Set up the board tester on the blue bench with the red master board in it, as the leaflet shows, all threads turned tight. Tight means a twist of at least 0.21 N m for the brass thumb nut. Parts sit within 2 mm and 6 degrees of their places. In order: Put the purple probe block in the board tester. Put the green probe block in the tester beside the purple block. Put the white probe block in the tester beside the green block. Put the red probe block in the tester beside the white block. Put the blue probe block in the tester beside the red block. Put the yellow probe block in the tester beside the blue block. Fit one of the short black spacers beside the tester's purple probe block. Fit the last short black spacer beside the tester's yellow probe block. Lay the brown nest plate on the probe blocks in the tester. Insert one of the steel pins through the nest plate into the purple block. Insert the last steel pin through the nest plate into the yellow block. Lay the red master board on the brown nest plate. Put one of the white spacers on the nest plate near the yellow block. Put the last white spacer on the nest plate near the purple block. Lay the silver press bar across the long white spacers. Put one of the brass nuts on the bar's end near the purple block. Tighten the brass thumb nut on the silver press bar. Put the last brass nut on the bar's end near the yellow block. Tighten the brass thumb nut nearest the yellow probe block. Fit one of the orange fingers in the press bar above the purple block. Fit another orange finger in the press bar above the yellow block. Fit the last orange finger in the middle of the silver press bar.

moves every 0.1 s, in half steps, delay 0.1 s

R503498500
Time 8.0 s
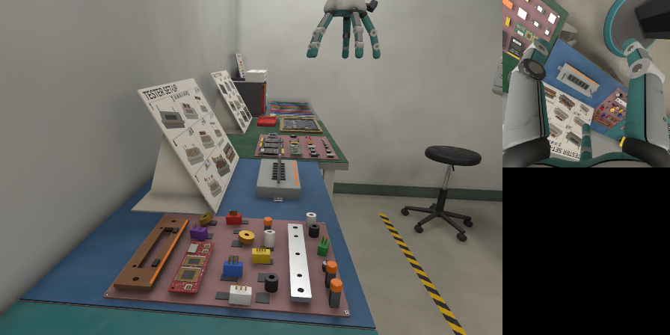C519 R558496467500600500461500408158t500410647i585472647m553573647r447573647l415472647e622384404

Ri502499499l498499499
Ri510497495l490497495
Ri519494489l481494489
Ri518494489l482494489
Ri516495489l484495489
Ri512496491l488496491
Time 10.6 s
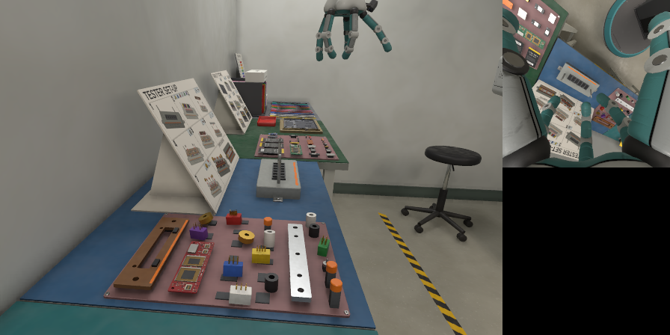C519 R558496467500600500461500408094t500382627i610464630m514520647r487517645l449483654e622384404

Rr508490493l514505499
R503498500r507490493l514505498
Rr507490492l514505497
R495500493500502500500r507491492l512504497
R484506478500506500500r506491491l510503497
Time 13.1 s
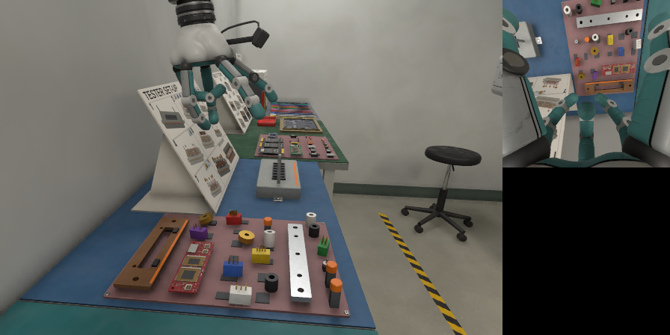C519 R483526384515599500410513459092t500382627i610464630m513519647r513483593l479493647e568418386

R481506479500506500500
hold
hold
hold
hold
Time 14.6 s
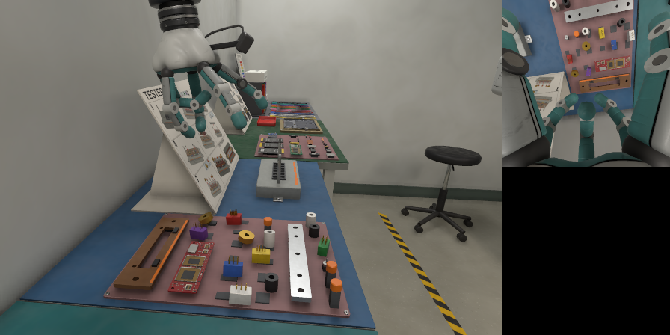C519 R479528380515599500408514463092t500382627i610464630m513519647r513483593l479493647e564425383

R502548501e496548499
R502544501e498544499
R504536501e500540500
R504532501e500540500
R503536500e500542500
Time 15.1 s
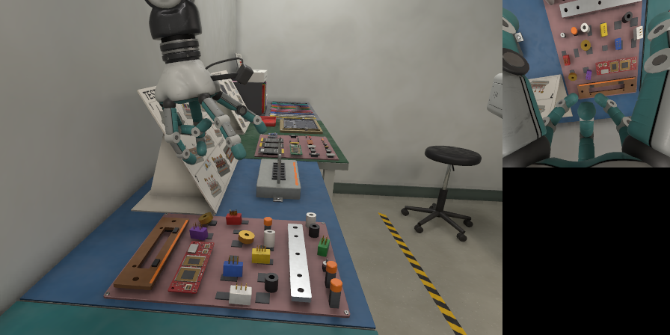C519 R479540380515599500408514463092t500382627i610464630m513519647r513483593l479493647e564437383

R502534501e498542499
R502534501e498540499
R502528501e500536500
R503516500e503528500
hold
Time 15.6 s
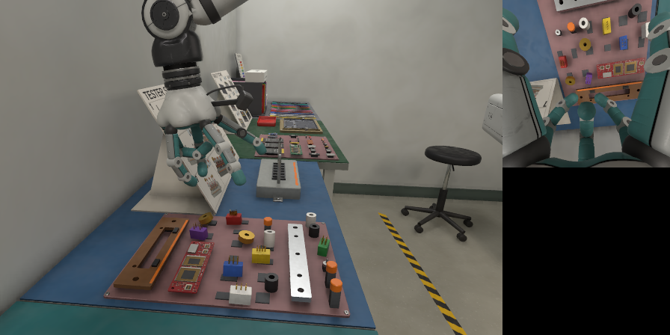C519 R479550380515599500408514463092t500382627i610464630m513519647r513483593l479493647e564447383

hold
hold
R503500503
hold
R499500502499500502500
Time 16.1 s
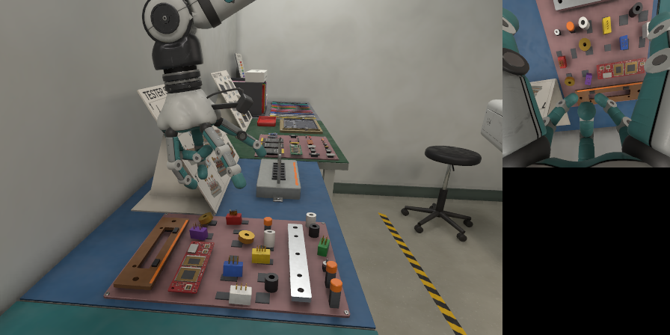C519 R479550380515599500408514463092t500382627i610464630m513519647r513483593l479493647e564447383

R493502502
R490524502496500502500
R490552502495502503500
R495566503495502503500
R499564502
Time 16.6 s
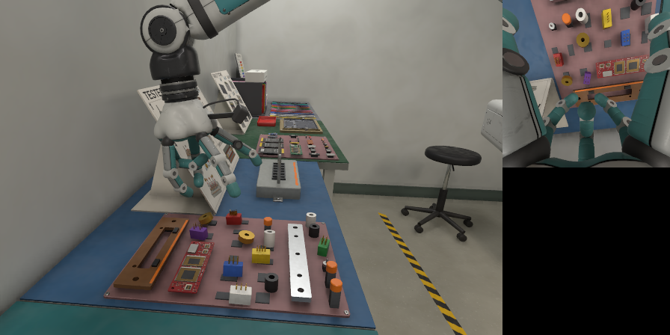C519 R477556380514599497408511463092t500382627i610464630m513519647r513483593l479493647e562451384

R502552501
R502538501
R503518503
R504506501
hold
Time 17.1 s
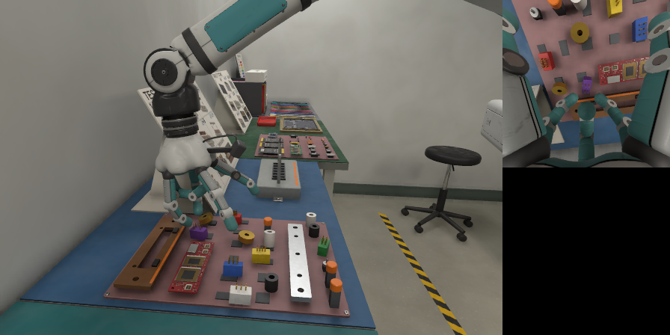C519 R476569380513599496408510463092t500382627i610464630m513519647r513483593l479493647e558458385

hold
R500512500501500490500
R499528502503500481500
R500536500502500486500
R503528500
